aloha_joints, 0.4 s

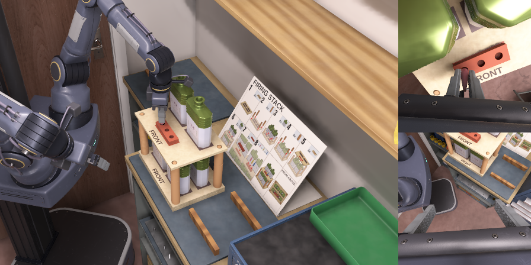R joints -9 -3 -33 81 13 100 -102, 349 -340 440, 10 54 -84, 98 -18 0, 110. L joints -35 30 -10 93 -14 68 42, 438 53 265, -1 0 -100, 16 -99 0, 13. Torso joints 567. Base. Camera 789 -1114 1300, -14 73 -67, 98 20 1
[-0.615, 0.516, -0.168, 1.620, -0.241, 1.187, 0.732, 0.12, -0.160, -0.044, -0.581, 1.415, 0.221, 1.751, -1.786, 1.00, 0.567, 0.000, 0.000, 0.000]

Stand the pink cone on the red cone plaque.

[-0.606, 0.532, -0.170, 1.647, -0.243, 1.144, 0.732, 0.11, -0.160, -0.044, -0.581, 1.416, 0.221, 1.750, -1.786, 1.00, 0.567, 0.000, 0.000, 0.000]
